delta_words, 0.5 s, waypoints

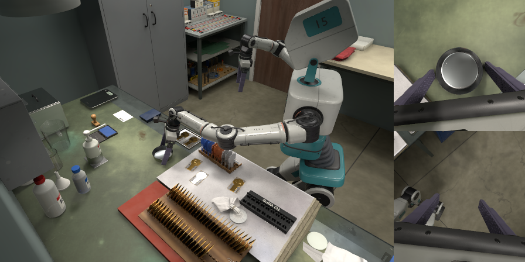R 228 739 1412, -11 99 0, 2 0 100, 100. L -202 941 1054, -34 94 -5, -16 0 99, 128. Base. Camera 942, -2 60 80, 100 3 0

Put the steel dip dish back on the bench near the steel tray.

R right 0 L right 26 up 124 away 4 B500500500
